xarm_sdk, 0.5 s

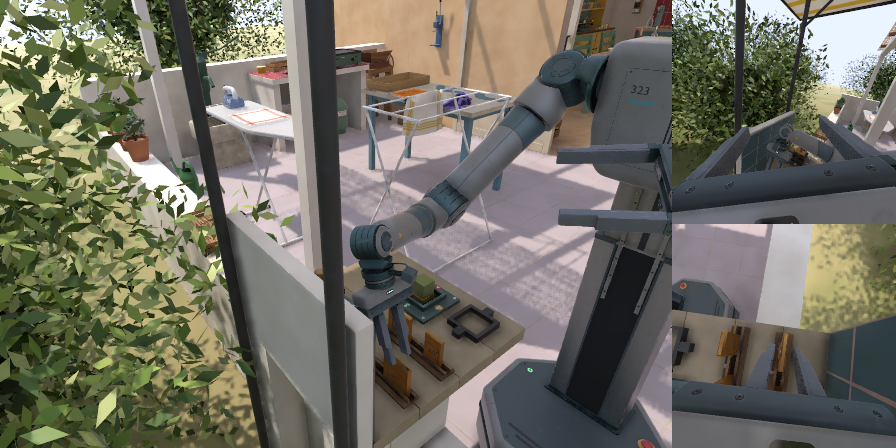R 695 -183 895, 0 34 -94, 100 -2 0, 34. L 567 20 1322, 50 -86 -12, -81 -51 30, 128. Camera 1176 265 1583, -52 -70 -49, -79 61 -4
right.set_servo_cartesian([695.1, -183.3, 894.8, -179.7, -20.1, 88.8])
right.set_gripper_position(224)
left.set_servo_cartesian([566.6, 20.3, 1322.2, 111.7, -70.9, 9.4])
left.set_gripper_position(850)

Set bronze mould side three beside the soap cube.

right.set_servo_cartesian([694.7, -183.5, 869.7, -179.9, -20.0, 88.9])
left.set_servo_cartesian([566.6, 20.3, 1322.2, 111.6, -71.0, 9.5])
